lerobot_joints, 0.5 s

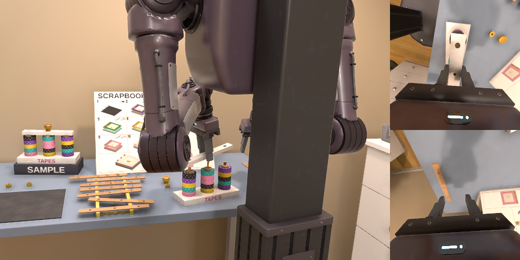R joints -23 -1 -2 121 20 -72 -10, 416 -255 104, 42 -7 -91, 17 99 0, 51. L joints -16 2 -37 121 -6 -100 -43, 293 -17 137, 2 -17 -98, 99 10 0, 28. Torso joints 830. Base. Camera -691 471 472, 89 -40 -23, -41 -91 4
{"right_j1.pos": -22.8, "right_j2.pos": -1.2, "right_j3.pos": -1.5, "right_j4.pos": 120.5, "right_j5.pos": 20.1, "right_j6.pos": -71.9, "right_j7.pos": -10.1, "right_grip.pos": 46, "left_j1.pos": -16.4, "left_j2.pos": 1.5, "left_j3.pos": -36.7, "left_j4.pos": 120.9, "left_j5.pos": -6.2, "left_j6.pos": -100.1, "left_j7.pos": -42.5, "left_grip.pos": 25, "t1.pos": 830.4, "forward.pos": 0.0, "left.pos": 0.0, "turn_left.pos": 0.0}

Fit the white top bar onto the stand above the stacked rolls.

{"right_j1.pos": -22.8, "right_j2.pos": -1.2, "right_j3.pos": -1.5, "right_j4.pos": 120.5, "right_j5.pos": 20.0, "right_j6.pos": -71.9, "right_j7.pos": -10.1, "right_grip.pos": 46, "left_j1.pos": -16.6, "left_j2.pos": 2.2, "left_j3.pos": -36.6, "left_j4.pos": 118.5, "left_j5.pos": -6.1, "left_j6.pos": -97.1, "left_j7.pos": -42.1, "left_grip.pos": 20, "t1.pos": 830.4, "forward.pos": 0.0, "left.pos": 0.0, "turn_left.pos": 0.0}
